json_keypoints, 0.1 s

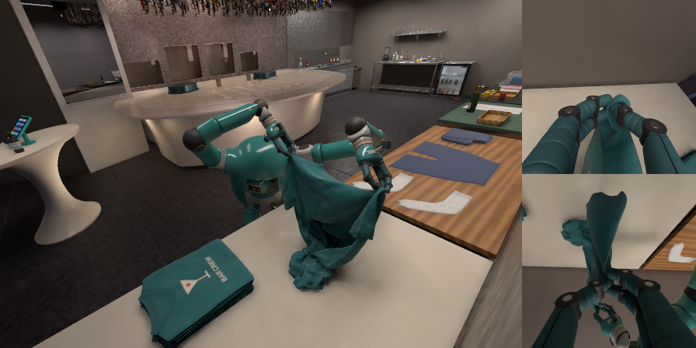R 309 132 379, 44 50 -75, -75 66 0, 0, tips 0 -4 146, 12 5 148, -12 2 146. L 603 378 380, 80 14 -58, 35 -89 27, 0, tips 0 8 146, 12 -3 147, -12 -5 147. Base. Camera 1207 41 788, -88 -4 -48, -1 100 -6
{"right": {"points": [256.6, 71.9, 468.3, 316.7, 125.3, 378.6, 301.7, 138.5, 378.6], "thumb": [0.0, -4.1, 145.8], "index": [11.5, 4.7, 147.5], "middle": [-11.5, 1.5, 146.0]}, "left": {"points": [506.8, 361.7, 449.4, 606.6, 369.4, 382.3, 599.5, 387.3, 376.8], "thumb": [0.0, 8.0, 145.8], "index": [11.5, -3.5, 147.1], "middle": [-11.5, -5.1, 146.6]}, "base": [0.0, 0.0, 0.000]}

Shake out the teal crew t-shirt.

{"right": {"points": [256.2, 71.8, 468.3, 316.7, 125.1, 378.9, 301.7, 138.3, 378.8], "thumb": [0.0, 23.8, 127.6], "index": [11.5, -18.5, 134.4], "middle": [-11.5, -18.8, 134.3]}, "left": {"points": [507.0, 362.1, 449.3, 606.8, 369.7, 382.3, 599.6, 387.7, 376.8], "thumb": [0.0, -20.3, 127.7], "index": [11.5, 19.7, 133.7], "middle": [-11.5, 16.0, 134.5]}, "base": [0.0, 0.2, 0.000]}
